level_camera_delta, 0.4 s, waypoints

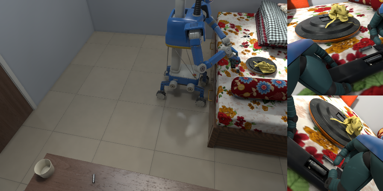R 864 1393 1681, 11 99 -1, 97 -11 -21, 4, tips 17 33 106, 18 60 108, 6 43 74. L 882 1416 1795, -15 79 -59, -96 1 26, 27, tips 19 -17 124, 15 -72 125, 6 -46 63. Base. Camera 1429, -5 73 68, 100 6 0

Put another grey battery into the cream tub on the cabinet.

R500506502500500502499t500500500i499500500m500500500 L499505500501500501485t500472493i504524493m500500500
